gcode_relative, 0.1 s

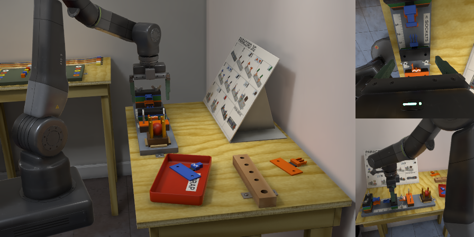R 458 156 923, 0 0 -100, 97 -26 0, 110. Base. Camera -15 -1214 1395, 36 86 -36, 92 -40 -2

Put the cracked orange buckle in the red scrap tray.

G91 G1 X-3.1 Y-10.9 Z5.8
